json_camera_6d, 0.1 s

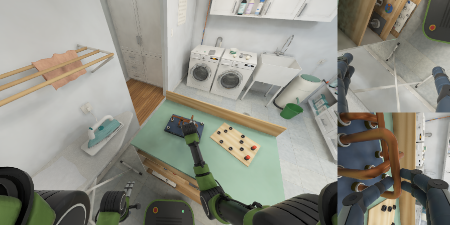R 183 92 877, 36 -31 88, 19 -90 -40, 9, tips 0 -9 144, 12 17 147, -12 17 147. L -219 485 640, -1 28 96, 2 96 -28, 126, tips 0 75 145, 12 -74 147, -12 -74 147. Base. Camera 1712, 0 -68 -73
{"right": {"position": [0.183, 0.092, 0.877], "rotation": [-0.913, -0.313, 0.263, 0.194, -0.898, -0.396], "gripper": 0.009, "thumb": [0.000, -0.009, 0.144], "index": [0.012, 0.017, 0.147], "middle": [-0.012, 0.017, 0.147]}, "left": {"position": [-0.219, 0.485, 0.640], "rotation": [1.000, -0.014, 0.015, 0.018, 0.959, -0.284], "gripper": 0.126, "thumb": [0.000, 0.075, 0.145], "index": [0.012, -0.074, 0.147], "middle": [-0.012, -0.074, 0.147]}, "base": [0.000, 0.000, 0.000]}

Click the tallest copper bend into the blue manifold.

{"right": {"position": [0.184, 0.100, 0.883], "rotation": [-0.914, -0.307, 0.266, 0.195, -0.906, -0.377], "gripper": 0.000, "thumb": [0.000, 0.007, 0.135], "index": [0.012, -0.003, 0.139], "middle": [-0.012, -0.003, 0.140]}, "left": {"position": [-0.219, 0.484, 0.641], "rotation": [1.000, -0.014, 0.015, 0.017, 0.958, -0.285], "gripper": 0.126, "thumb": [0.000, 0.075, 0.145], "index": [0.012, -0.074, 0.147], "middle": [-0.012, -0.074, 0.147]}, "base": [0.000, 0.000, 0.000]}
